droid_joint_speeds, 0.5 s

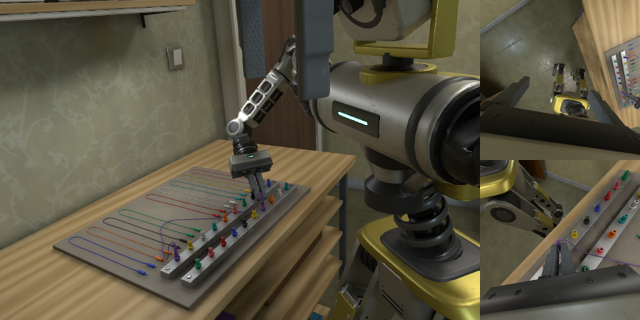R joints 60 118 -107 113 141 -64 -129, 141 -379 870, 0 74 -67, 100 -1 0, 6. L joints 160 40 -113 101 145 -106 58, 295 173 1268, 0 0 -100, 0 -100 0, 110. Torso joints 407. Base. Camera 411 460 1312, -24 -90 -36, -95 29 -10

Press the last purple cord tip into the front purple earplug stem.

[0.01, -0.06, -0.07, -0.05, 0.01, 0.04, -0.05, 1.00, 0.00, -0.01, 0.00, -0.01, 0.00, 0.00, 0.00, 0.00, -0.001, 0.000, 0.000, 0.000]
